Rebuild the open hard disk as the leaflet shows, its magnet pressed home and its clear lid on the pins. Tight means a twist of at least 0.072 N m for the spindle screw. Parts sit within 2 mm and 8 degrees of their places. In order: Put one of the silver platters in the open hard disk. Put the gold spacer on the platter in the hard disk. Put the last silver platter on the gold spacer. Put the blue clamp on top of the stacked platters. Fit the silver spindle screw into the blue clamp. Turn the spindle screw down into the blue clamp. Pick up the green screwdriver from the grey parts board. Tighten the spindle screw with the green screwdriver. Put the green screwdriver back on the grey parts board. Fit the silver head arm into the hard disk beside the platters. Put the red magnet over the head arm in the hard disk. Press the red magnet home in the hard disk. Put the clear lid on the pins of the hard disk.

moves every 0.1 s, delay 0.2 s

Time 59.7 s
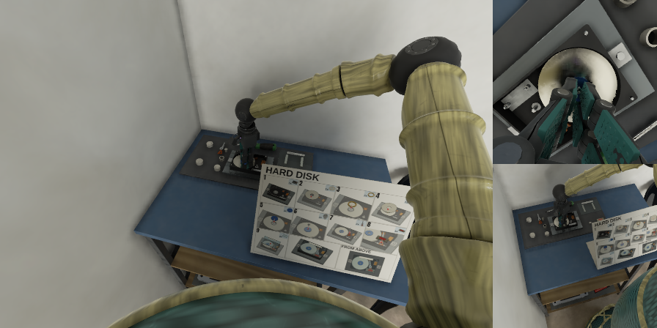C546 R503664415500600500487500599007e591545359 E492546

R496499495499551500500
R495499495500552500500
R494499496500552500500
R494499497500553500500
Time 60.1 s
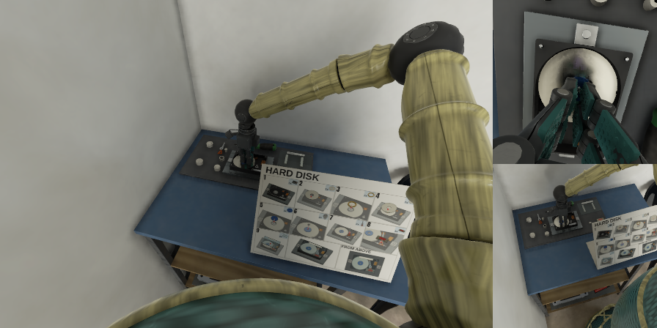C546 R503663413501600500558500581007e586538359 E492546

R493499498500553500500
R493499499500553500500e479482498
R493499500500554500500e477481497
R493499502500556500500e474482497
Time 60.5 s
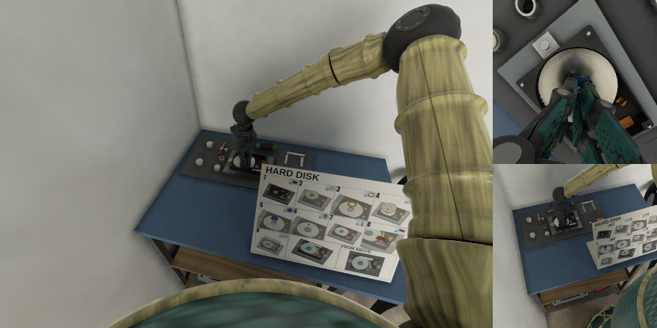C546 R501663412501600500599499517007e578532359 E492546

R493499503500556500500e474482496
R494499504500556500500e471483496
R495499505500556500500
R496499506501557499500
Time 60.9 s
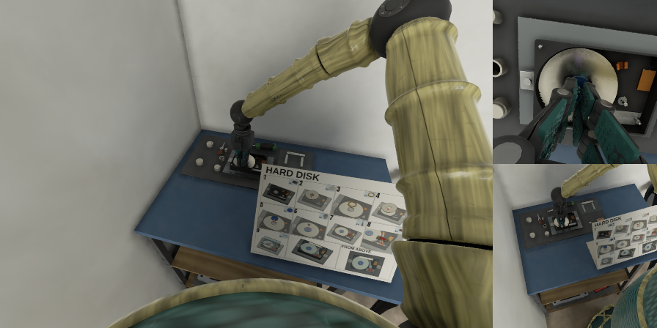C546 R498663412500600499579499439007e567524357 E492546

R497499505501546499500
R498499503501524499500
R499499501500507500500
hold
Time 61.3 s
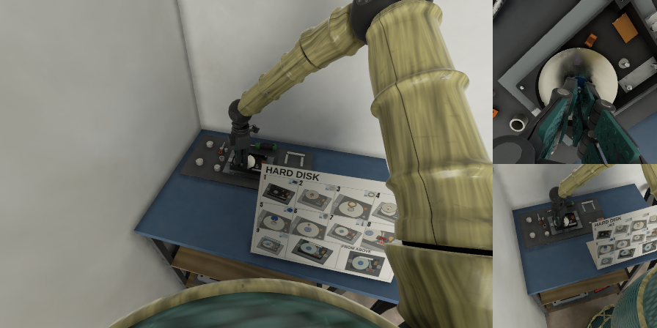C546 R497663414500600500519500402007e558519356 E492546

hold
R499499501500500500512
hold
hold
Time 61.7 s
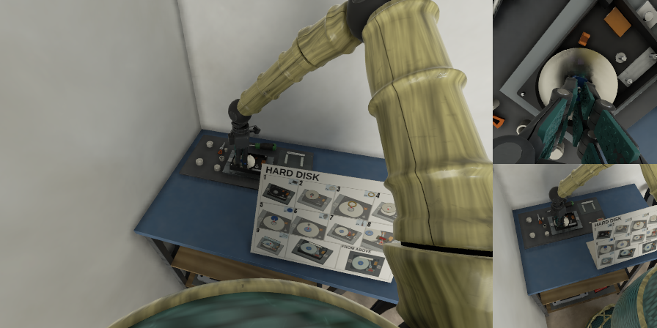C546 R497663414500600499517500401007e558519356 E492546

hold
R501500498500488500500
R501498496500466500500
R502498495500448500500
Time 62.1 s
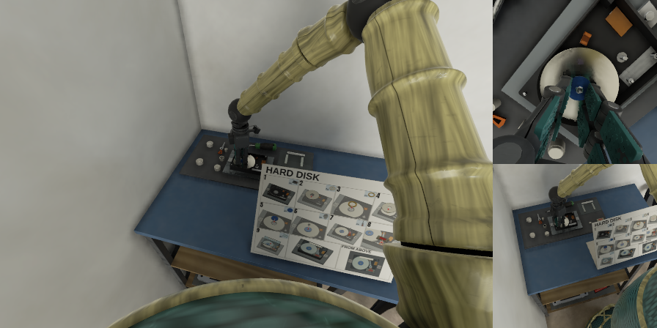C546 R497663414500600499519499402019e559520356 E492546

R504499495500442501500e530514504
R505500495500441501500e529516504
R504500497501443501500
R505500498501444500500
